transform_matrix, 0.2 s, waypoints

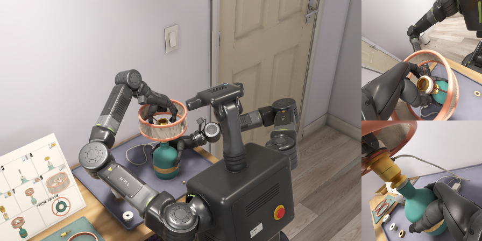R 484 -36 834, -24 91 -34, 97 26 1, 96, tips 16 -10 123, 21 105 124, 4 98 126, -12 100 122, -28 105 102. L 487 -43 1006, 0 0 -100, 35 94 0, 61, tips 15 -8 125, 23 -85 126, 6 -83 126, -10 -40 61, -21 -40 54. Base. Camera -534 694 1910, 63 -51 -58, -65 -76 -3
right matrix: -0.096 0.967 -0.237 0.484 0.324 0.255 0.911 -0.036 0.941 0.010 -0.338 0.834; gripper: 0.096; thumb: 0.016 -0.010 0.123; index: 0.021 0.105 0.124; middle: 0.004 0.098 0.126; ring: -0.012 0.100 0.122; little: -0.028 0.105 0.102
left matrix: -0.936 0.352 -0.002 0.487 0.352 0.936 0.000 -0.043 0.002 -0.001 -1.000 1.006; gripper: 0.061; thumb: 0.015 -0.008 0.125; index: 0.023 -0.085 0.126; middle: 0.006 -0.083 0.126; ring: -0.010 -0.040 0.061; little: -0.021 -0.040 0.054
base: 0.000 0.000 0.000

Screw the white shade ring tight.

right matrix: -0.092 0.967 -0.238 0.486 0.325 0.255 0.911 -0.035 0.941 0.007 -0.338 0.834; gripper: 0.081; thumb: 0.014 -0.006 0.124; index: 0.021 0.100 0.125; middle: 0.004 0.091 0.126; ring: -0.012 0.098 0.122
left matrix: -0.936 0.352 -0.003 0.487 0.352 0.936 0.000 -0.043 0.003 -0.001 -1.000 1.006; gripper: 0.059; thumb: 0.015 -0.010 0.125; middle: 0.006 -0.084 0.126; ring: -0.010 -0.040 0.063; little: -0.020 -0.038 0.057
